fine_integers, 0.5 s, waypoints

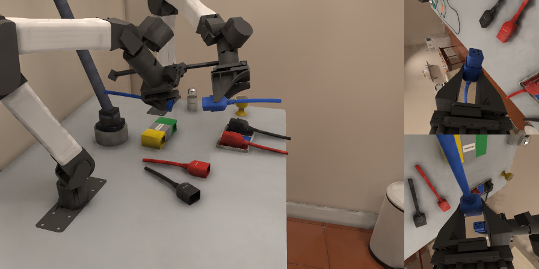R 188 -40 968, 33 51 -79, -7 85 52, 38. L 336 -28 984, 30 -79 -53, 2 56 -83, 29. Camera 523 -865 1358, -23 85 -48, 96 27 2
18766,-3968,96838,371,26866,7743,3768,33635,-2824,98444,-1869,25227,-13472,2923

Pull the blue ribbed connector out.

9768,-7078,95581,-527,31300,7786,2764,43389,-1537,102609,-3328,20967,-11732,1923
